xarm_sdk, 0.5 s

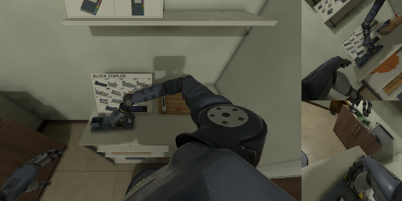R 485 -96 845, 0 0 -100, 28 96 0, 15, tips 11 30 124, 25 61 125, 5 60 125, -11 43 56, -22 42 51. L 424 225 957, 27 -32 -91, -58 69 -42, 96, tips 15 12 123, 21 -106 124, 4 -106 125, -13 -107 122, -28 -104 102. Base. Head -41 49. Camera 109 -50 1468, 49 -42 -76, -65 -76 0
right.set_servo_cartesian([485.0, -96.3, 844.5, -179.9, 0.0, 163.8])
right.set_gripper_position(131)
right.move_thumb(10.9, 30.4, 123.7)
right.move_index(24.6, 60.7, 125.4)
right.move_middle(5.4, 59.7, 124.9)
right.move_ring(-10.5, 43.2, 55.6)
right.move_little(-22.0, 41.8, 50.9)
left.set_servo_cartesian([424.0, 225.1, 956.7, -154.9, 0.2, -140.1])
left.set_gripper_position(850)
left.move_thumb(15.1, 12.0, 123.1)
left.move_index(21.1, -105.7, 124.2)
left.move_middle(4.0, -106.2, 125.3)
left.move_ring(-12.5, -106.9, 121.5)
left.move_little(-28.1, -104.4, 102.2)
base.move(0.0, 0.0, 0.0)
head.move(-40.5, 49.4)

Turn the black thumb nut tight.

right.set_servo_cartesian([485.9, -96.6, 844.5, -180.0, 0.0, 177.0])
right.set_gripper_position(217)
right.move_thumb(11.1, 24.5, 123.8)
right.move_index(24.8, 66.9, 125.5)
right.move_middle(5.5, 65.7, 125.1)
right.move_ring(-10.3, 42.9, 55.8)
right.move_little(-21.3, 41.0, 51.6)
left.set_servo_cartesian([423.8, 224.7, 956.8, -154.9, 0.2, -140.0])
